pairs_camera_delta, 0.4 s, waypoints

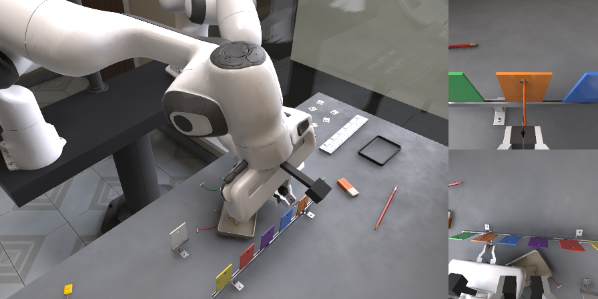R 98 79 608, 29 72 63, -69 62 -38, 12. L 153 120 807, 61 78 -13, -70 46 -54, 1. Camera 1458, 0 -76 -65

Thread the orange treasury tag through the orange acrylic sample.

R: position x=+0 y=+0 z=+0 | L: grip=+22
